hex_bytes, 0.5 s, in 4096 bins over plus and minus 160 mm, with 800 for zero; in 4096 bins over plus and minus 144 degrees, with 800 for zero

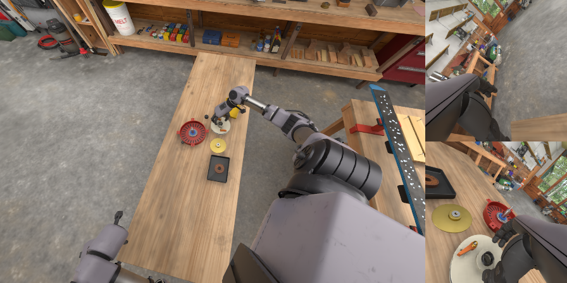R 53 768 491, 0 100 -1, -95 0 -31, 52, tips 15 14 124, 24 80 125, 5 81 125, -11 40 66, -27 38 60. L -406 672 -144, -4 97 -23, 97 9 21, 96, tips 15 12 123, 26 -105 124, 5 -106 125, -16 -106 122, -40 -102 103. Base. Camera 831, 0 91 41, 100 0 0

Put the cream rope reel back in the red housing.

8037F59218008008008137FE83C8008017CD8008007D9801800800800800800800800800800800800800000800800800800800800800800800800800800800800800800800800
